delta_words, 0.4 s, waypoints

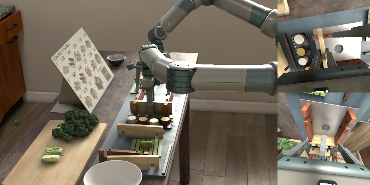R 17 877 1807, -12 79 -60, 98 0 -20, 126. L 6 942 1761, 0 100 0, 20 0 98, 23. Base. Camera 976, -2 44 90, 100 5 0

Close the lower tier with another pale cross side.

R right 35 up 13 away 78 tipaway 10 cw 2 tipright 2 L right 2 up 82 near 3 tipnear 1 ccw 5 tipright 2 B500500500
